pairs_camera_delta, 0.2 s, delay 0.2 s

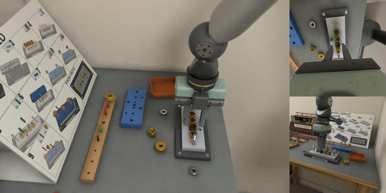R 125 61 669, 0 77 64, 100 6 -7, 29. Base. Camera 532, 0 -77 -64

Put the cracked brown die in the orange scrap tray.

position x=+0 y=+2 z=+3 rotation rx=+0.0 ry=+0.1 rz=-0.1 | base forward=+0 left=+0 turn_left=+0.0
